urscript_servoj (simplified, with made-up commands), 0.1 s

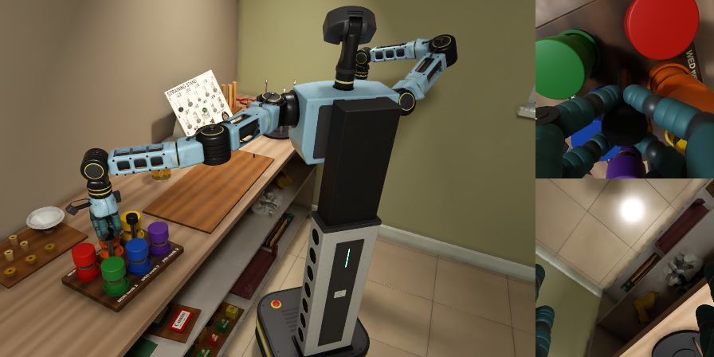R joints -24 126 28 122 119 -73 -47, 393 -264 285, 0 0 -100, 0 100 0, 112, tips 19 -66 131, 19 66 131, -19 66 131, -19 -66 131. L joints 95 134 -97 49 -90 85 -63, -103 757 167, 0 0 -100, 93 38 0, 0, tips 20 7 128, 19 -9 129, -19 -12 129, -19 12 130. Torso joints 744. Base. Camera -1105 650 927, 81 -29 -51, -30 -95 6
right: servoj([-0.4103, 2.2063, 0.4845, 2.1225, 2.0721, -1.2734, -0.8123])
right: rq_move(0)
right: set_thumb([0.019, -0.066, 0.131])
right: set_index([0.019, 0.066, 0.131])
right: set_middle([-0.019, 0.066, 0.131])
right: set_ring([-0.019, -0.066, 0.131])
left: servoj([1.6501, 2.3416, -1.6975, 0.8520, -1.5693, 1.4797, -1.0971])
left: rq_move(255)
left: set_thumb([0.020, 0.007, 0.128])
left: set_index([0.019, -0.009, 0.129])
left: set_middle([-0.019, -0.012, 0.129])
left: set_ring([-0.019, 0.012, 0.130])
set_torso([0.744])
set_base([0.000, 0.000, 0.0000])

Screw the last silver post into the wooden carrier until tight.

right: servoj([-0.4127, 2.2077, 0.4849, 2.1220, 2.0717, -1.2715, -0.8118])
left: servoj([1.6693, 2.3425, -1.6922, 0.8520, -1.5900, 1.4847, -1.7772])
left: set_thumb([0.019, 0.000, 0.125])
left: set_index([0.019, 0.006, 0.121])
left: set_middle([-0.019, 0.004, 0.122])
left: set_ring([-0.019, -0.007, 0.121])
set_base([0.000, 0.000, 0.0001])
